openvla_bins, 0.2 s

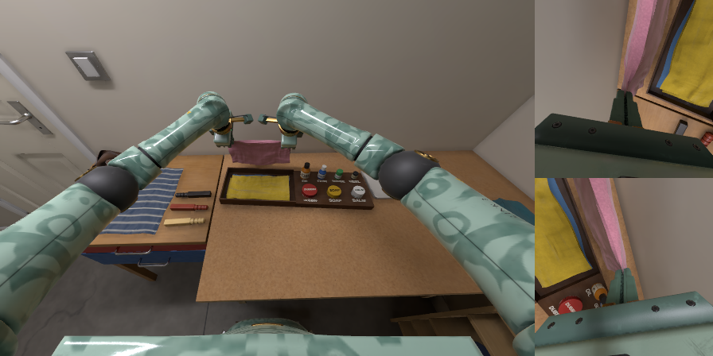R 72 -136 669, 3 17 99, 3 -99 17, 2. L -139 -143 677, 2 18 98, -5 98 -18, 2. Base. Head 0 49. Camera 593, 0 -66 -75

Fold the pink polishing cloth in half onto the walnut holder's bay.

128 124 140 132 128 128 7 129 124 140 132 128 128 7 128 128 128 128 128
